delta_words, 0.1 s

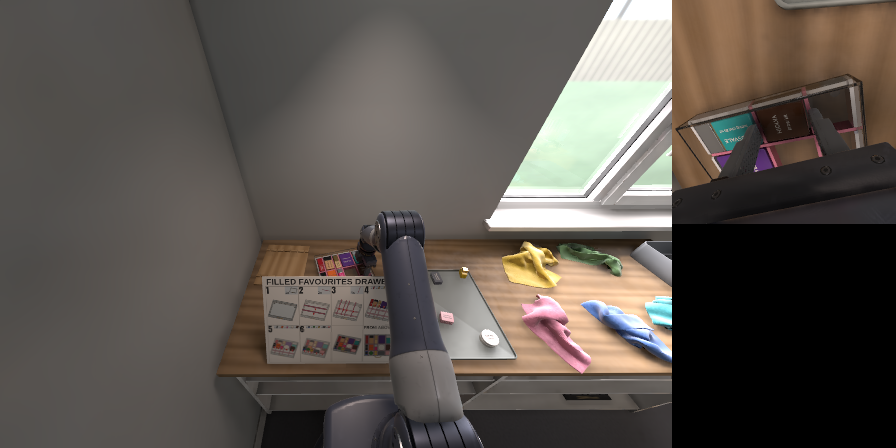R 124 787 641, -3 99 11, 25 11 -96, 58. Base. Camera 825, 0 64 77, 100 0 0

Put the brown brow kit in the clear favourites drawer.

R up 7 near 1 tipaway 0 open 9 B500500500
